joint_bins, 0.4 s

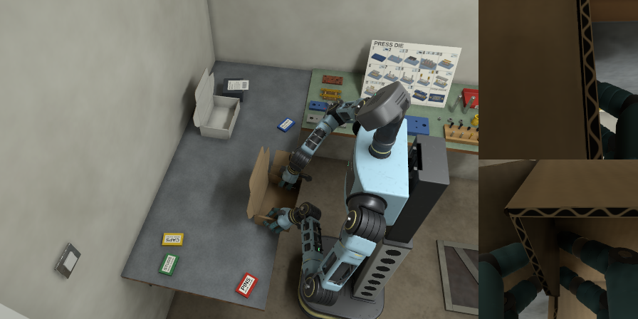R joints 25 44 -66 123 24 -86 -18, 364 -135 25, 28 -2 -96, 5 100 0, 0, tips 17 -10 127, 19 6 128, -19 4 127, -19 -10 131. L joints 21 37 -79 121 -18 -79 -8, 393 75 38, 73 -3 -69, 5 100 0, 10, tips 19 14 127, 19 -13 127, -19 -8 127, -19 12 128. Torso joints 752. Base. Camera 249 813 1462, 19 -58 -79, -97 -24 -6

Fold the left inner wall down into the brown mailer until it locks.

128 128 128 128 129 128 128 0 128 128 128 128 128 128 128 128 128 128 128 128 127 127 128 125 127 131 129 43 128 131 128 128 128 128 128 122 133 128 134 132 128 128 128 128
